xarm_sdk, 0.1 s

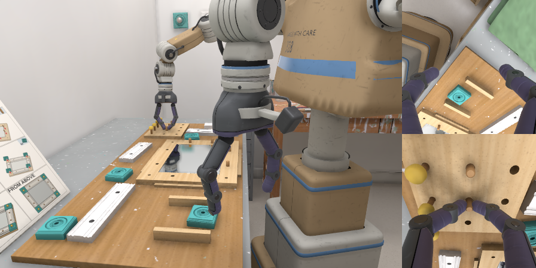R 437 -465 46, 4 14 -99, -96 29 0, 5, tips 0 -10 145, 0 11 146. L 356 348 171, 0 0 -100, 91 41 0, 80, tips 0 48 146, 0 -48 146. Base. Camera 465 691 374, -14 -94 -30, -99 16 -3
right.set_servo_cartesian([437.4, -464.8, 46.2, 180.0, 8.6, -107.1])
right.set_gripper_position(31)
right.move_thumb(0.0, -10.5, 145.5)
right.move_index(0.0, 10.7, 146.1)
left.set_servo_cartesian([356.2, 347.8, 170.6, -179.9, 0.2, 114.0])
left.set_gripper_position(538)
left.move_thumb(0.0, 48.4, 146.1)
left.move_index(0.0, -48.0, 146.3)
base.move(0.0, 0.0, 0.0)

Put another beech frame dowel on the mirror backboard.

right.set_servo_cartesian([437.7, -464.6, 50.5, 180.0, 8.6, -107.1])
right.set_gripper_position(0)
right.move_thumb(0.0, -1.4, 141.8)
right.move_index(0.0, -4.5, 138.8)
left.set_servo_cartesian([356.2, 347.7, 170.6, -179.9, 0.2, 114.0])
left.set_gripper_position(540)
left.move_thumb(0.0, 48.7, 146.1)
left.move_index(0.0, -48.1, 146.2)
